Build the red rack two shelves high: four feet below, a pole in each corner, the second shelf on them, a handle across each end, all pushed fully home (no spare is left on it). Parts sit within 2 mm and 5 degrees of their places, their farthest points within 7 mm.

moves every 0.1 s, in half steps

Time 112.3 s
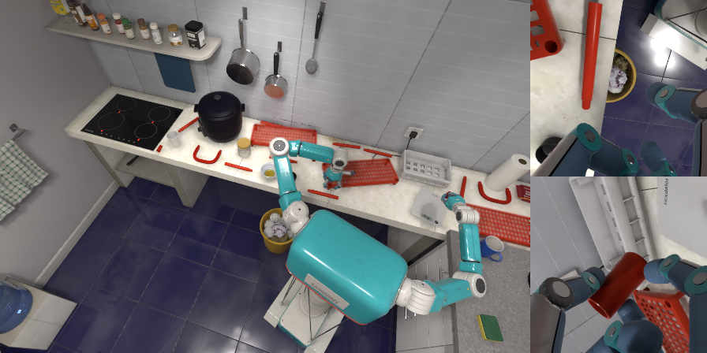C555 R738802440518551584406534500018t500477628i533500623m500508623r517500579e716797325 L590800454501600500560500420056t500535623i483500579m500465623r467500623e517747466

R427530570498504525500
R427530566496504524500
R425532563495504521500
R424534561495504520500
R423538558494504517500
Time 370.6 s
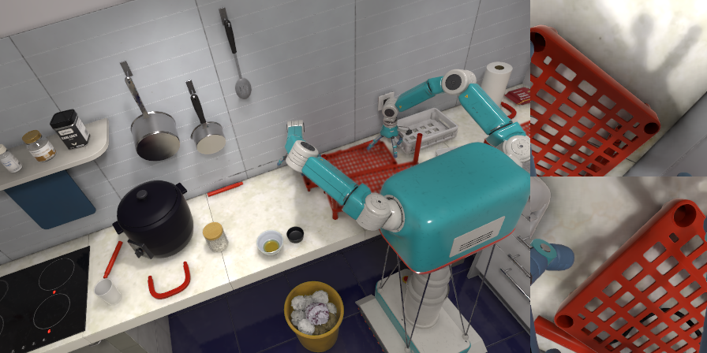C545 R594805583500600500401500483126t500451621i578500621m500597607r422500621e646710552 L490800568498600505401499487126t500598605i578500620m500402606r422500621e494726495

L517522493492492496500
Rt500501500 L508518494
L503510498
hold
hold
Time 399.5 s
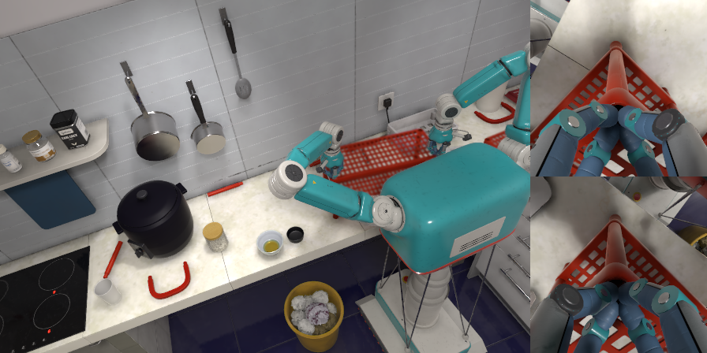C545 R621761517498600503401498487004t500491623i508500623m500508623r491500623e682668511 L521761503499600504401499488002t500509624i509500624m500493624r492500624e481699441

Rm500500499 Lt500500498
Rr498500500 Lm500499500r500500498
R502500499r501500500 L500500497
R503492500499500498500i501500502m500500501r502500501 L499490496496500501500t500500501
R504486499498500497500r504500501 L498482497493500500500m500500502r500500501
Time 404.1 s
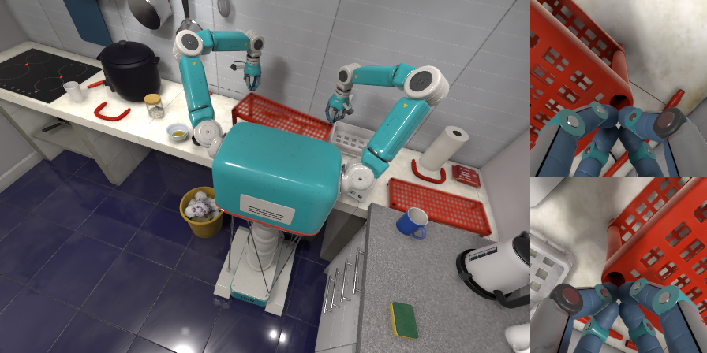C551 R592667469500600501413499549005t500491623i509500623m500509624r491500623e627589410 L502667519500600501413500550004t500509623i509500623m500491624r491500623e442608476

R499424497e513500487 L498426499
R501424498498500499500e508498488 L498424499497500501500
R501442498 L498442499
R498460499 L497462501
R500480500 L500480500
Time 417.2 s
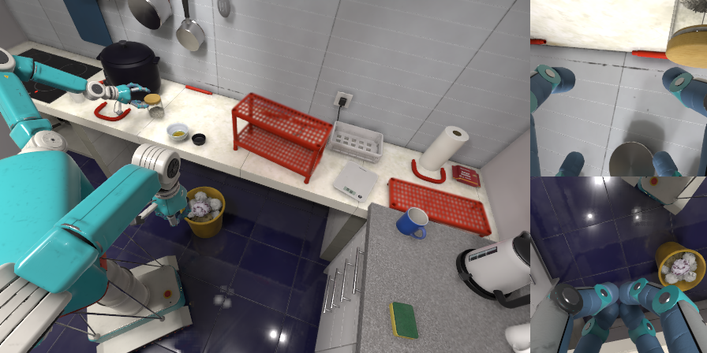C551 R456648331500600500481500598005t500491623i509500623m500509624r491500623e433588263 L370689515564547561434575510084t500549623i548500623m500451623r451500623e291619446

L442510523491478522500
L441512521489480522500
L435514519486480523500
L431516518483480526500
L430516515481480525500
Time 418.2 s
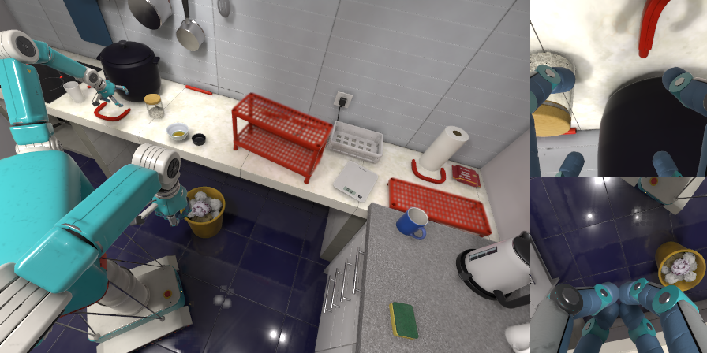C551 R456648331500600500481500598005t500491623i509500623m500509624r491500623e433588263 L333700525512584553412534466084t500549623i548500623m500451623r451500623e316605446

L427524504467490517500e467534525
L427524504466492514500e453542527
L430526503465494510500e451552528
L432528501465496505500e457558530
L439532501464500501500
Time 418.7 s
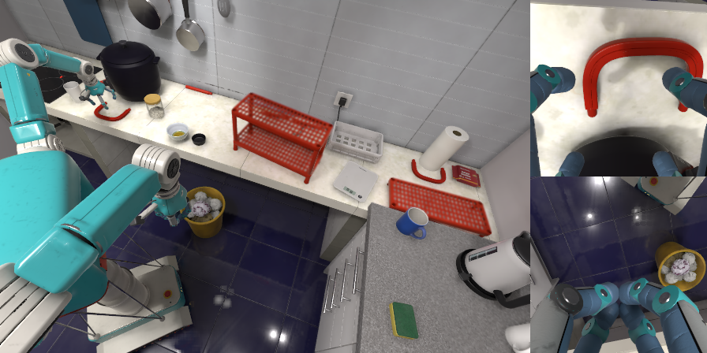C551 R456648331500600500481500598005t500491623i509500623m500509624r491500623e433588263 L311709526496598521413507451084t500549623i548500623m500451623r451500623e304617454

L448534500466502495500
L458536499473502493500
L470536501483504494500
L483532501493502496500
L492522499
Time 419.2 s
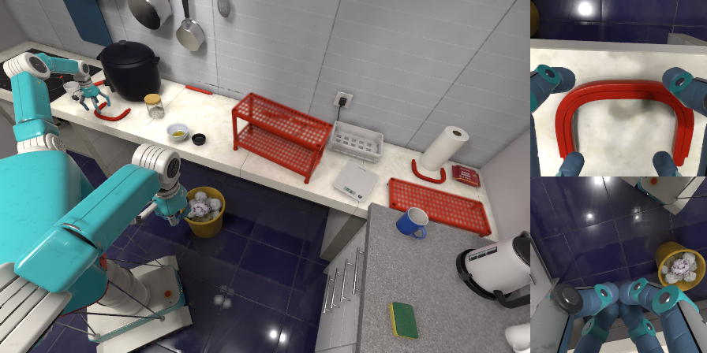C551 R456648331500600500481500598005t500491623i509500623m500509624r491500623e433588263 L301719526501600500412501453084t500549623i548500623m500451623r451500623e302632461

L496508499
L498500499
hold
hold
L499516504t500495500i496500500m500505500r504500500
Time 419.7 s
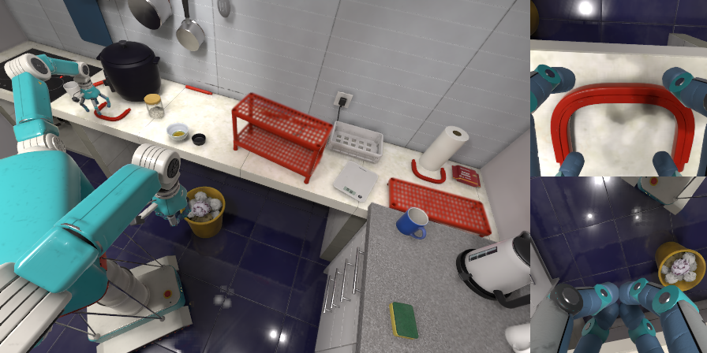C551 R456648331500600500481500598005t500491623i509500623m500509624r491500623e433588263 L300720526501600500412501453084t500549623i548500623m500451623r451500623e302633461

L499536510
L498550512500502500500i495500500m500505500r505500500
L498554512t500495500i495500500m500505500r505500500
L499548508t500495500i495500500m500505500r505500500
L499538504t500495500i495500500m500505500r505500500
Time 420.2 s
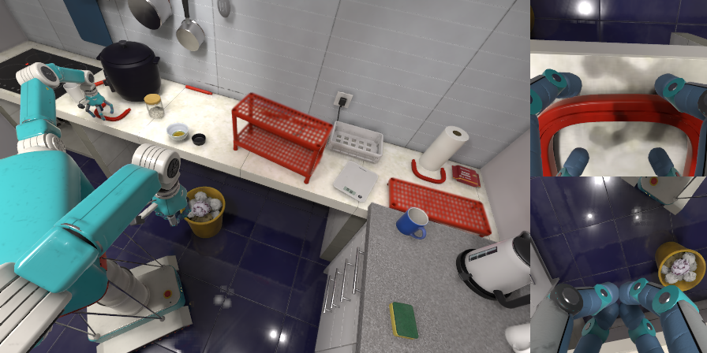C551 R456648331500600500481500598005t500491623i509500623m500509624r491500623e433588263 L300732528501600500412501453072t500543623i543500623m500457623r457500623e302644465

L500526500t500495500i495500500m500505500r505500500
L500518500t500495500i495500500m500505500r505500500
L498508499t500494500i495500500m500505500r505500500
Lt500494500i494500500m500505500r506500500
Lt500494500i494500500m500505500r506500500
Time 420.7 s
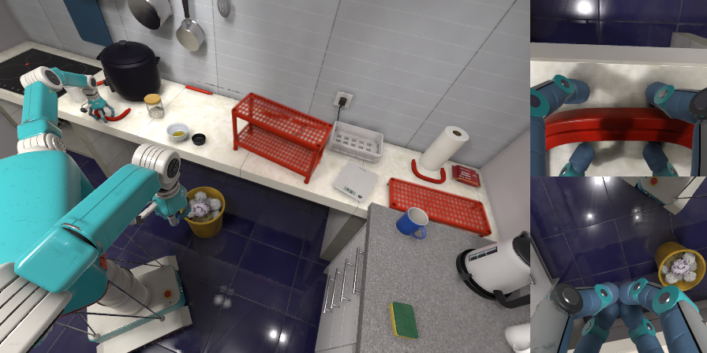C551 R456648331500600500481500598005t500491623i509500623m500509624r491500623e433588263 L300738529501600500412501453056t500534624i536500624m500465623r464500624e302647466

Lt500494500i494500500m500505500r506500500
L500498500t500494500i494500500m500505500r506500500
Lt500494500i494500500m500505500r506500500
Lt500494500i494500500m500505500r506500500
Lt500494500i494500500m500505500r506500500
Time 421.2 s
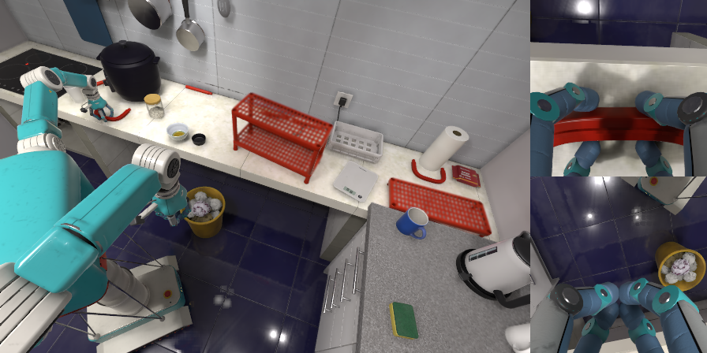C551 R456648331500600500481500598005t500491623i509500623m500509624r491500623e433588263 L300738529501600500412501453041t500525623i528500624m500471623r472500624e302647466

Lt500494500i494500500m500505500r506500500
Lt500494500i494500500m500505500r506500500
Lt500499500i494500500m500505500r501500500
Lt500500499i494500499m500501499
Lt500495498i495500498m500505498r507500498
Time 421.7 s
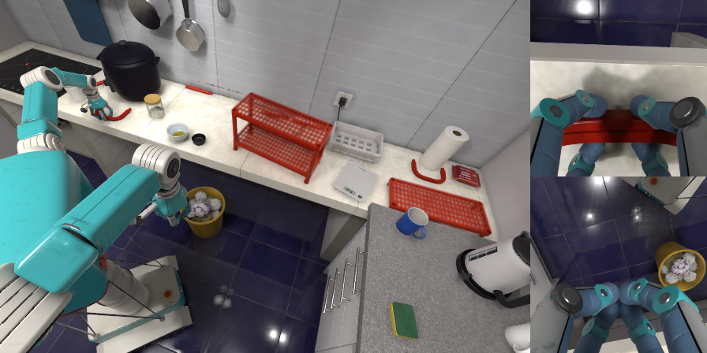C551 R456648331500600500481500598005t500491623i509500623m500509624r491500623e433588263 L300738529501600500412501453032t500521624i521500624m500476624r476500624e302647466

Lt500482492i479500489m500521490r524500488
Lt500472484i467500476m500535478r537500475
L500492500t500469478i461500468m500540470r541500467
L500480500t500470479i463500470m500538472
L504464499r540500469
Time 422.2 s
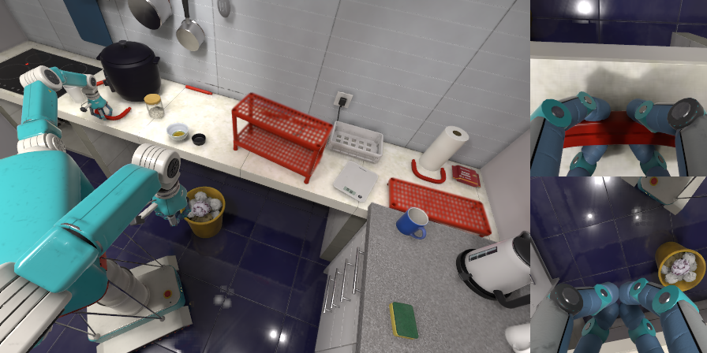C551 R456648331500600500481500598005t500491623i509500623m500509624r491500623e433588263 L300737529501600500412501453025t500517623i517500622m500479622r480500623e302646466

L511448499498498499500t500471480
L523436501493496496500
L543432503490492492500
L561432505486490491500
L573434507482488490500
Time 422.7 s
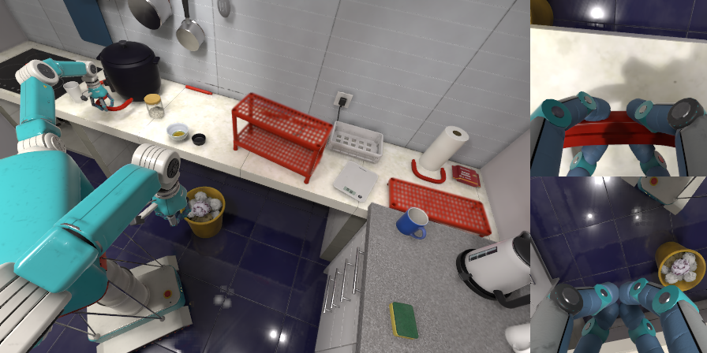C551 R456648331500600500481500598005t500491623i509500623m500509624r491500623e433588263 L308722529505600495414501449025t500517623i517500622m500479622r480500623e303641465

L582436506479488487500
L584436500477486486500
L583436491476486488500
L578436479475486488500
L574434467475486488500
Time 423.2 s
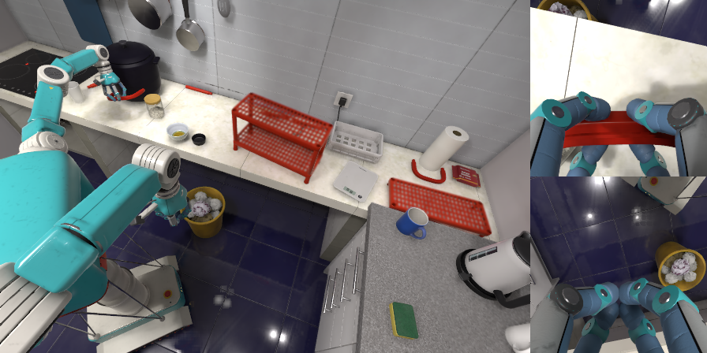C551 R456648331500600500481500598005t500491623i509500623m500509624r491500623e433588263 L330704528518595476421499439025t500517623i517500622m500479622r480500623e311648470

L570432460473486487500
L569432455472484489500
L569434455472484489500
L569432455470486488500
L569432455470488490500
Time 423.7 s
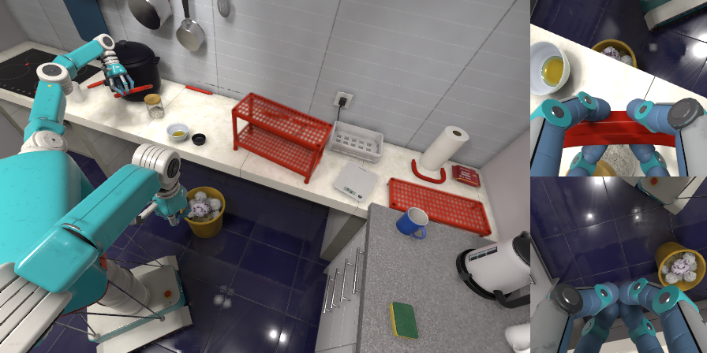C551 R456648331500600500481500598005t500491623i509500623m500509624r491500623e433588263 L352684515534582454431488429025t500517623i517500622m500479622r480500623e314645470

L570434453469488492500
L568434453469488492500
L568432453469488492500
L569432455469488492500
L569434455469488492500
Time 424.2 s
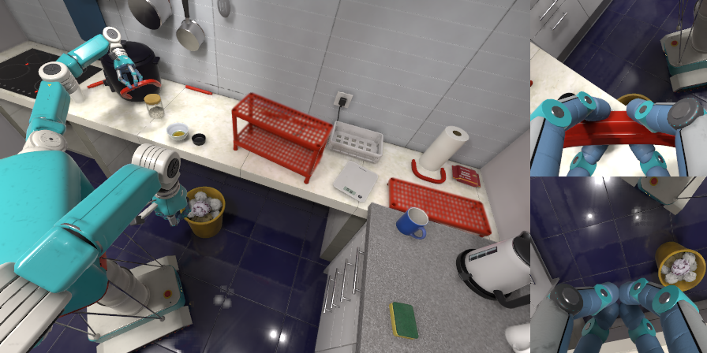C551 R456648331500600500481500598005t500491623i509500623m500509624r491500623e433588263 L370667503544565438437473427025t500517623i517500622m500479622r480500623e318644470

L568434453468490494500e509492499
L563436453468492494500
L553440458470492495500
L544446462472492495500
L529452461476494496500
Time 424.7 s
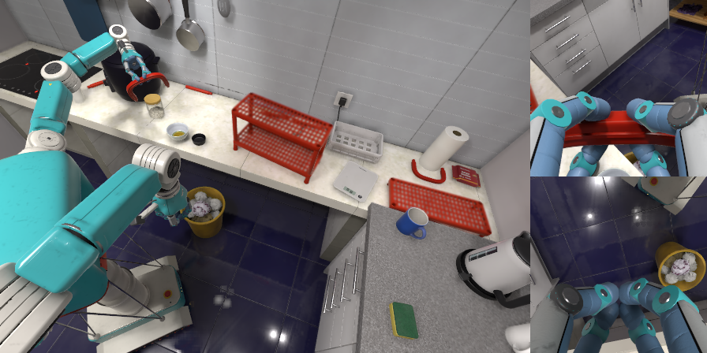C551 R456648331500600500481500598005t500491623i509500623m500509624r491500623e433588263 L387650490552543426441456433025t500517623i517500622m500479622r480500623e320643471

L515458461478496497500
L508462463478496497500t500471479i463501471m499537473r539501470
L503460459474496496500
L496454453472498495500
L491452451472498497500i464501470m499537473r539501469
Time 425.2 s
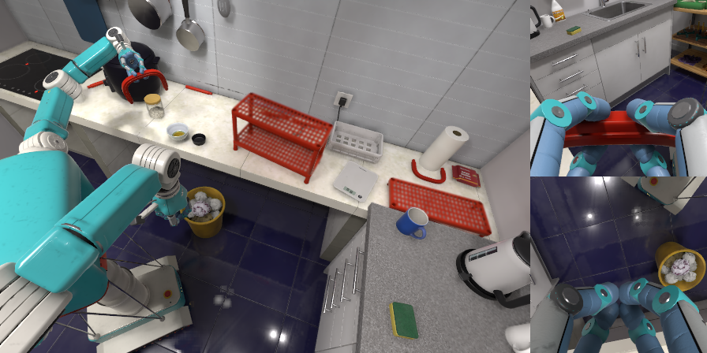C551 R456648331500600500481500598005t500491623i509500623m500509624r491500623e433588263 L390637477556521420442441444025t500517623i517500622m500479622r480500623e315654471

L489450450470498496500i464501471m499537474r539501470
L488452452472498495500i464501471m499537474r539501470
L489462463478500497500i464501471m499537473r539501470e501554498
L492474474486500498500i464501471m499537473r539501470e508542501
L495486488492500498500i464501471m499537474r539501470
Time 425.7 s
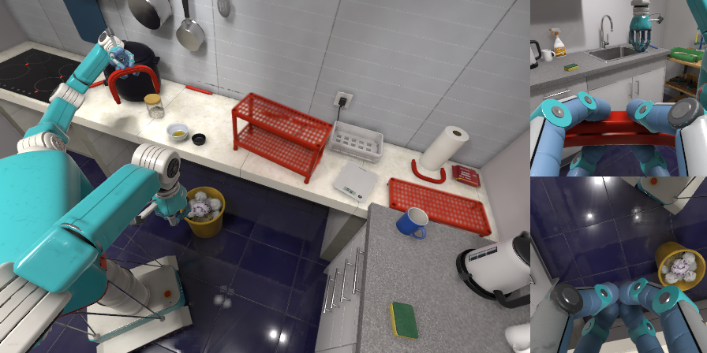C551 R456648331500600500481500598005t500491623i509500623m500509624r491500623e433588263 L388627467558502418441432457025t500517623i517500622m500479622r480500623e313667471

Li464501471m499537474r539501470
Li464501471m499537474r539501470
Li464501471m499537473r539501469
Li464501471m499537473r539501469 B500500499
Li464502471m499537474r539502470 B500500494
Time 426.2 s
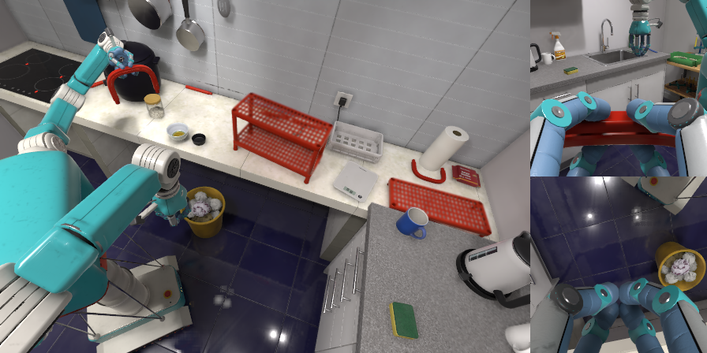C551 R456648331500600500481500598005t500491623i509500623m500509624r491500623e433588263 L387626466558500418441431458025t500517623i517500622m500479622r480500623e313668471

Li464502471m499537474r539502470 B501500486
Li464502471m498537474r539502470 B502500475
L501498498i464502471m498537473r539502469 B502499466
R501498498 Li464502471m498537473r539502469 B502498459
L503498499i464502471m498537474r539502470 B502497452
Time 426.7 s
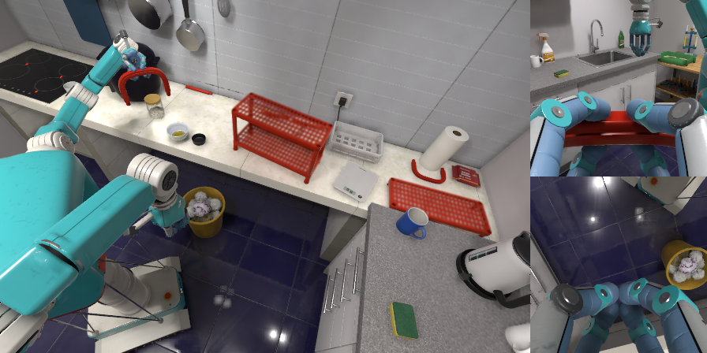C551 R456648322500600500490500600005t500491623i509500623m500509624r491500623e427588257 L401626464550500413437431464025t500517623i517500622m500479622r480500623e327668475

R501498498 Li464502471m498537474r539502470 B503496446
Li464502471m498537474r539502470 B504495440
Li464502471m498537473r539502469 B504493436
L503498499i464502471m498537473r539502469 B504492432
R498498499 Li464502471m498537474r539502470 B504490430
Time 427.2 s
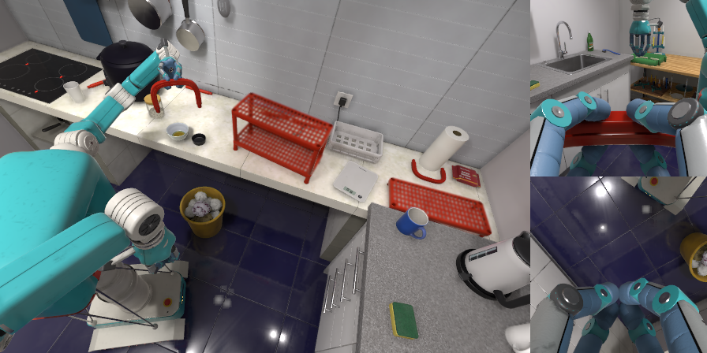C551 R454648300500600500515500599005t500491623i509500623m500509624r491500623e409588244 L435626451527500404430431480025t500517623i517500622m500479622r480500623e366668480

Li464502471m498537474r539502470 B503488430
Li464502471m498537473r539502469 B503485429
Li464502471m498537473r539502469 B503483428
Li464502471m498537473r539502469 B502480430
Li464502471m498537473r539502469 B501478431
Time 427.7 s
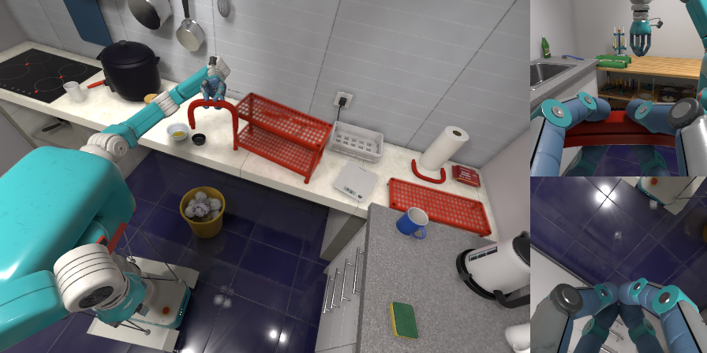C551 R445648275500600500544500590005t500491623i509500623m500509624r491500623e385588234 L472626424497500400428431502025t500517623i517500622m500479622r480500623e415668473

Li464502471m498537473r539502469 B501475432
R501498498 Li464502471m498537473r539502469 B502473438
Li464502471m498537473r539502469 B501471443
Li464502471m498537473r539502469 B501469450
L496498505500500500500i464502471m498537473r539502469 B501467451
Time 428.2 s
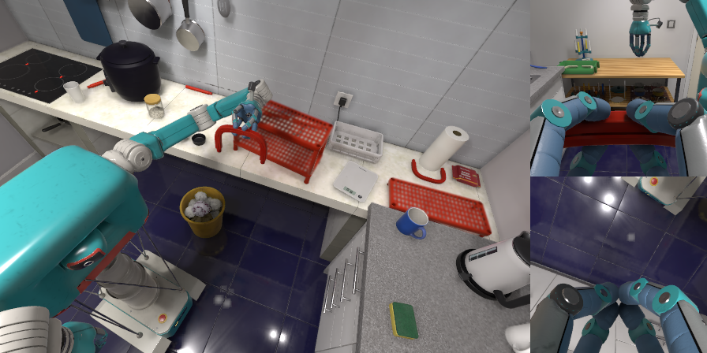C551 R430648256500600500566500575005t500491623i509500623m500509624r491500623e362588233 L496626392471500404431431521025t500517623i517500622m500479622r480500623e454668455

L498498499i464502471m498537473r539502469 B502465453
Li464502471m498537473r539502469 B503463456
Li464502471m498537473r539502469 B504462460
L499498502i464502471m498537473r539502469 B505461469
Li464502471m498537473r539502469 B506460476
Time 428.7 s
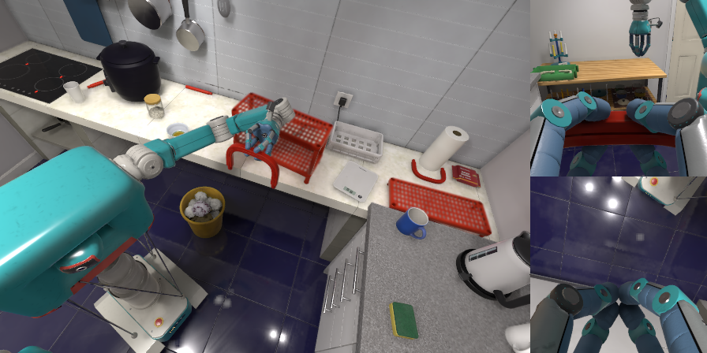C551 R420648248500600500576500565005t500491623i509500623m500509624r491500623e348588235 L505626373457500410435431531025t500517623i517500622m500479622r480500623e474668440

L500498500i464502471m498536473r539502469 B506459488
R502498501 L499498502i464502471m498536474r539502469
Li464502471m498536474r539502469 B507458506
Li464502471m498536474r539502469 B512458511
L501498496i464502471m498536474r539502469 B517458527
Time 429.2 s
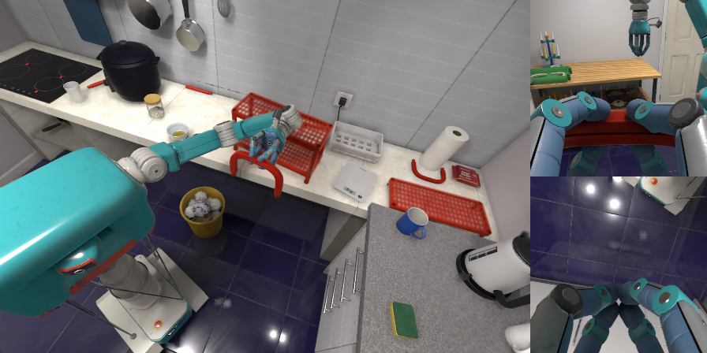C551 R417648244500600500580500560005t500491623i509500623m500509624r491500623e346588235 L508626365452500412436431535025t500517623i517500622m500479622r480500623e480668434

L507500498i464502471m498536474r539502469 B521459541
R503498503 Li464502471m498536474r539502469 B525460554
L494496506i464502471m498536474r539502469 B530462562
Li464502471m498536474r539502469 B535464568
L504500499i464502471m498536474r539502469 B539466576
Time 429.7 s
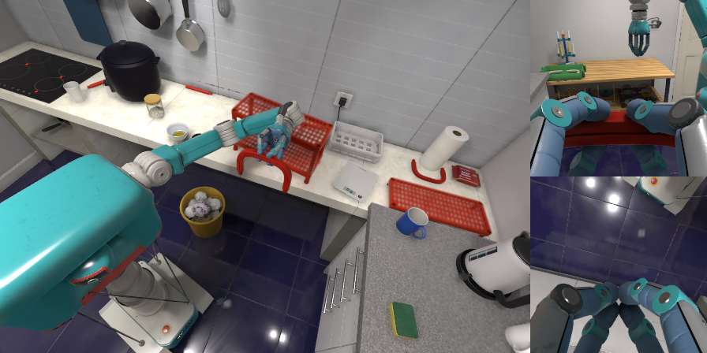C551 R432648241500600500575500566005t500491623i509500623m500509624r491500623e365588225 L513626369459500409434431530025t500517623i517500622m500479622r480500623e480668436

Li464502471m498536474r539502469 B543467583
Li464502471m498536474r539502469 B548470587
R502498501 Li464502471m498536474r539502469 B552473590
Lt499471479i464502471m498536474r539502469 B555475597
L501500503t499471479i464502471m498536474r539502469 B558478601
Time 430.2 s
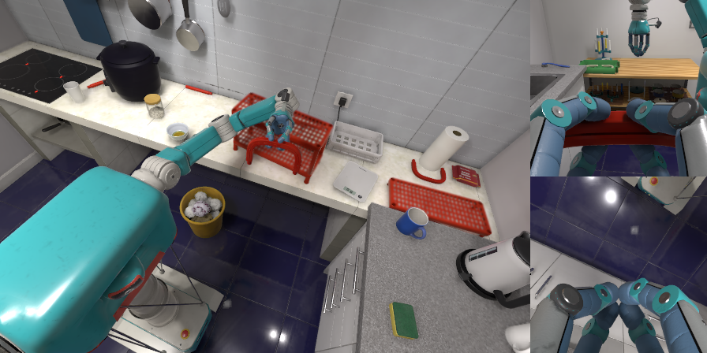C551 R473648243500600500557500582005t500491623i509500623m500509624r491500623e407588212 L522626386481500402429431514025t500517623i517500622m500479622r480500623e473668443

Lt499471479i464502471m498536474r539502469 B561482603
R503498503 Lt499471479i464502471m498536474r539502469 B563485606
Lt499471479i464502471m498536474r539502469 B564488611
R499498502500498500500 Lt499471479i464502471m498536474r539502469 B565492614
L499498502t499471479i464502472m497536474r539502469 B565496613
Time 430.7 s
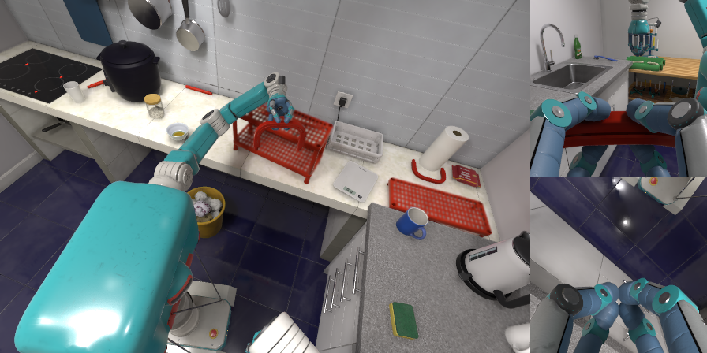C551 R521648257500600500531500595005t500491623i509500623m500509624r491500623e467588210 L527626409510500400428431493025t500517623i517500622m500479622r480500623e465668449

Lt499471479i464502472m497536474r539502469 B565500613
Lt499471479i464502472m497536474r539502469 B565503611
Lt499471479i464502472m497536474r539502469 B565507603
Lt499471479i464502472m497536474r539502469 B565510594
Rt500501500 Lt499471479i464502472m497536474r539502469 B565512584
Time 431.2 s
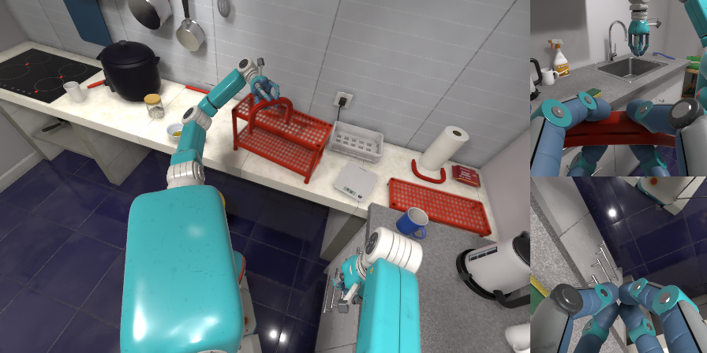C551 R567648294500600500494500600005t500491623i509500623m500509624r491500623e535588230 L517626437546500411436431467025t500517623i517500622m500479622r480500623e444668452

L499498502t499471479i464503472m497536474r539502469 B564514572
Lt499471479i464503472m497536474r539502469 B562515560
L502498501t499471479i464503472m497536474r539502469 B559516552
R498498499500502500500 L500498500t499471479i464503472m497536475r539502470 B557518550
Lt499471479i464503472m497536475r539502470 B555519546
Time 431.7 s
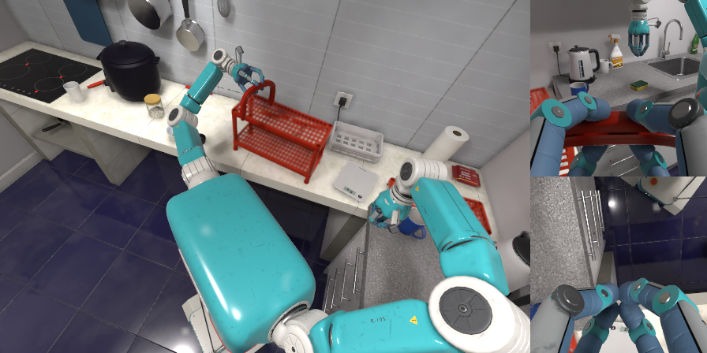C551 R595648334500600500466500594004t500491623i509500623m500509624r491500623e587588267 L507626457569500428448431450025t500517623i517500622m500479622r480500623e432668450

Lt499471479i464503472m497536474r539502469 B552520543
L500498500t499471479i464503472m497536474r539503469 B548521539
R499496497 Lt499471479i464503472m497536475r539503469 B544522533
Lt499471479i464503472m497536475r539503469 B540524527
L500498500t499471479i464503472m497536475r539503469 B535525522
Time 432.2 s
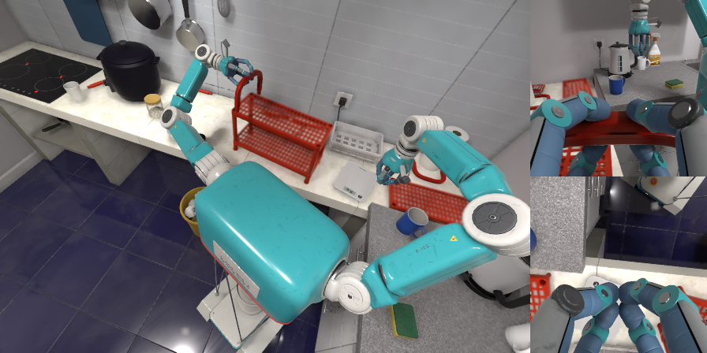C551 R612648375500600500445500583004t500491623i509500623m500509624r491500623e617588303 L497626473585500447461431439025t500517623i517500622m500479622r480500623e426668449

Lt499471479i464503472m497536475r539503469 B530525517
Lt499471479i464503472m497536475r539503469 B525526510
Lt499471479i464503472m497536475r539503469 B520527504
L499496497t499471479i464503472m497536475r539503469 B514528498
R497496495 Lt499471479i464503472m497536475r539503469 B508529492
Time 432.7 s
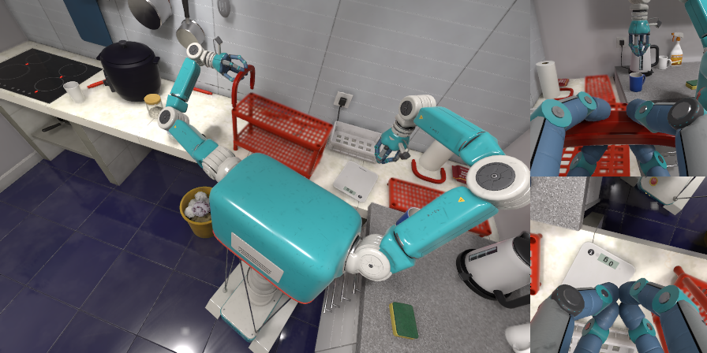C551 R617648395500600499436500577004t500491623i509500623m500509624r491500623e630588325 L492626480590500456468431435025t500517623i517500622m500479622r480500623e424668448

L497496495t499471479i464503472m497536475r539503469 B503530485
Lt499471479i464503472m497536475r539503469
Lt499471479i464503472m497536475r539503469
Lt499471479i464503472m497536475r539503469
Lt499471479i464503472m497536475r539503469
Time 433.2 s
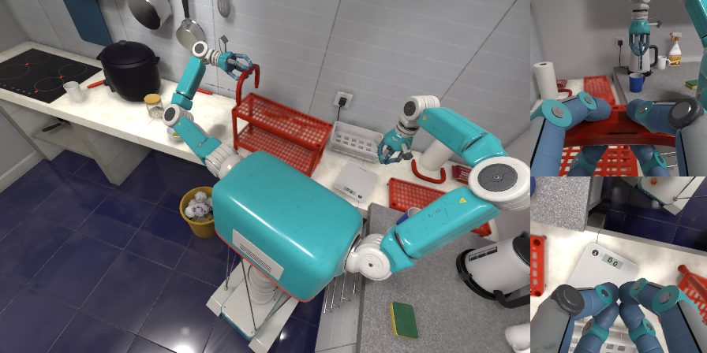C551 R619648394500600500438500578004t500491623i509500623m500509624r491500623e630588323 L496626483589500454467431436025t500517623i517500622m500479622r480500623e428668452

Lt499471479i464503472m497536475r539503469
Lt499471479i464503472m497536475r539503469
Lt499471479i464503472m497536475r539503469
Lt499471479i465503472m497536475r539503469
Lt499471479i465503472m497536475r539503469
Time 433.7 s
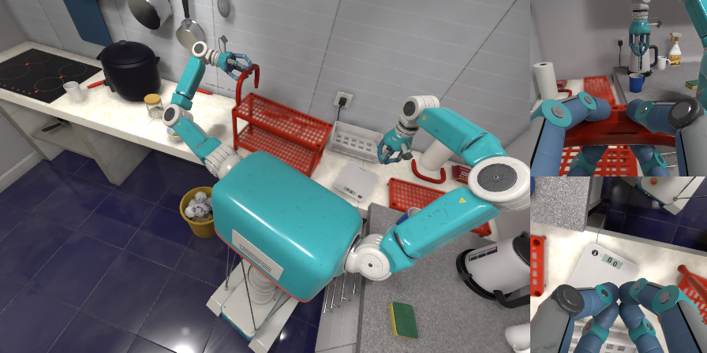C551 R619648394500600500438500578004t500491623i509500623m500509624r491500623e630588323 L496626483589500454467431436025t500517623i517500622m500479622r480500623e428668452

Lt499471479i465503472m497536475r539503469 B500500500
Lt499471479i465503472m497536475r539503469 B505500500
Lt499471479i465503472m497536475r539503469 B515500503
Li465503472m497536475r539503469 B529500500
Li465503472m497536475r539503469 B540499488
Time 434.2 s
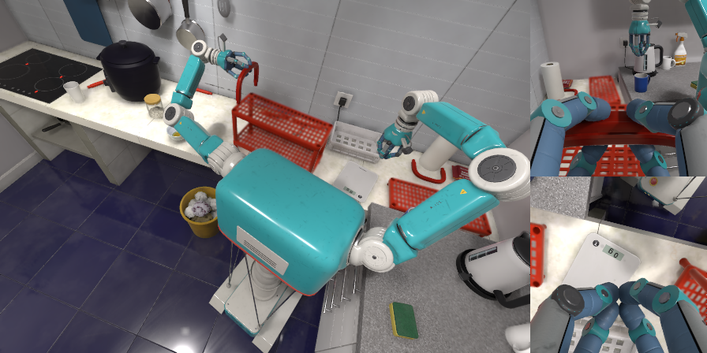C551 R622647402500600500436500577004t500491623i509500623m500509624r491500623e635588332 L496626487590500456468431435025t500517623i517500622m500479622r480500623e430668456

Li465503472m497536475r539503469 B543499487
Li465503472m497536475r539503469 B539498487
Li465503472m497535475r539503469 B527498488
Li465503472m497535475r539503469 B512498493
Li465503472m497535475r539503469 B505497506
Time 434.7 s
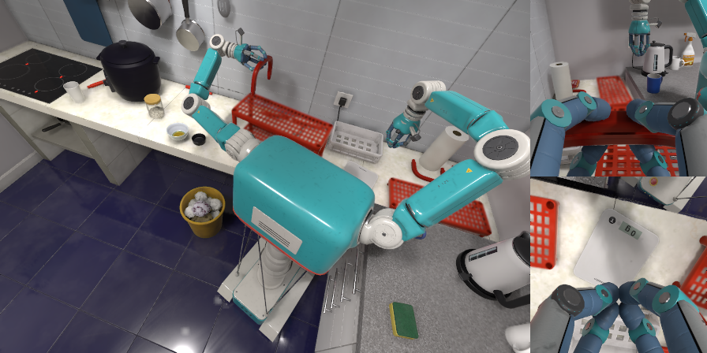C551 R634648415499600499437500578004t500491623i509500623m500509624r491500623e644588343 L511626503589500454467431436025t500517623i517500622m500479622r480500623e442668472

Li465503472m497535475r539503469 B507497522
Lt499471479i465503473m497535476r539503470 B511498541
L500500506t499471479i465503473m497535476r539503470 B514498557
R499498502 L496498499t499471479i465503473m497535476r539503470 B516499567
R498496499 Lt499471479i465503473m497535475r539503469 B518501570
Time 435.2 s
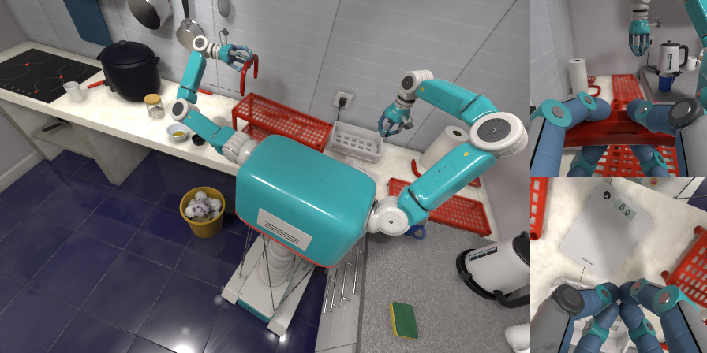C551 R629648432500600500426500568004t500491623i509500623m500509624r491500623e651588364 L494626500595500468477431431025t500517623i517500622m500479622r480500623e431668460

R497498501 Lt499471479i465503473m497535476r539503469 B519504568
L499500504t499471479i465503473m497535476r539503469 B519505565
Lt499471479i465503473m497535476r539503469 B517506556
Lt499471479i465503473m497535476r539503469 B515509541
Lt499471479i465503473m496535476r539503469 B511511527
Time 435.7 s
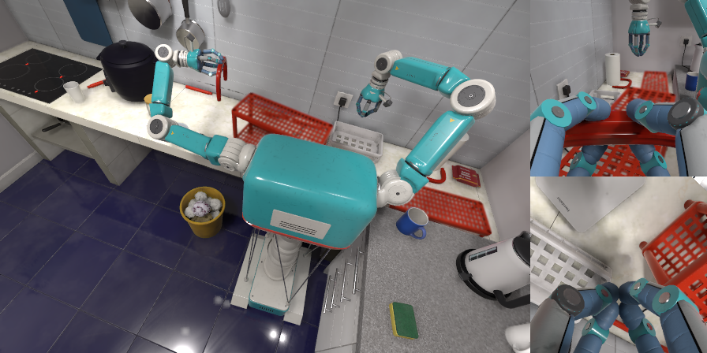C551 R615648459500600500411500546004t500491623i509500623m500509624r491500623e654588400 L467626489600500495496431428025t500517623i517500622m500479622r480500623e417668434

L501498503t499471479i465503473m496535476r539503469 B507512513
R504498495 L504496499t499471479i465503473m496535476r539503469 B503513504
Lt499471479i465503473m496535476r539503469
Lt499471479i465503473m496535476r539503469
R498496499 Lt499471479i465503473m496535476r539503469
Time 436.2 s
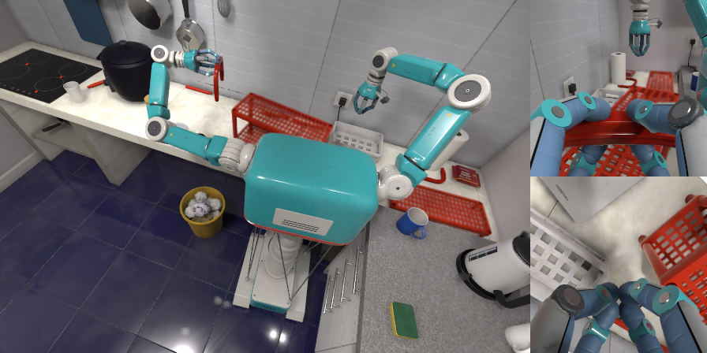C551 R614648462500600500410500544004t500491623i509500623m500509624r491500623e655588403 L465626489600500497498431428025t500517623i517500622m500479622r480500623e417668433

Lt499471479i465503473m496535476r539503469
Lt499471479i465503473m496535476r539503469
L499498497t499471479i465503473m496535476r539503469
Lt499471479i465503473m496535476r539503469
Lt499471479i465503473m496535476r539503469
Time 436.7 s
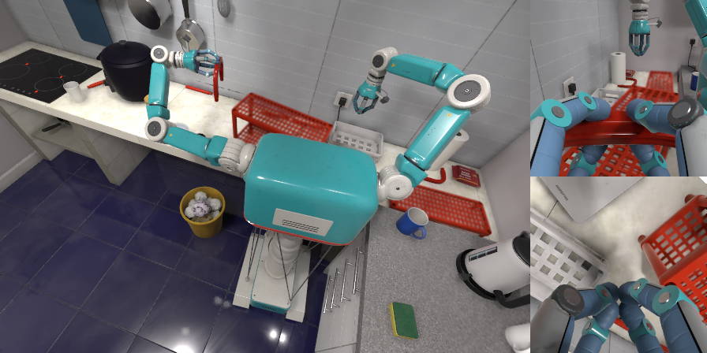C551 R614648462500600500410500544004t500491623i509500623m500509624r491500623e654588403 L465626489600500497498431428025t500517623i517500622m500479622r480500623e417668433

Lt499471479i465503473m496535476r539503469
Rt500498500i502500500m500502500r498500500 Lt499471479i465503473m496535476r539503469 B500500500
R511506504500502500500t500489500i510500500m500510500r490500500 Lt499471479i465503473m496535476r539503469
R525516508500504500500t500483500i518500500m500518500r481500500 Lt499471479i465503473m496535476r539503469
R546530519500506500500t500477500i525500500m500525500r475500500 Lt499471479i465503473m496535476r539503469
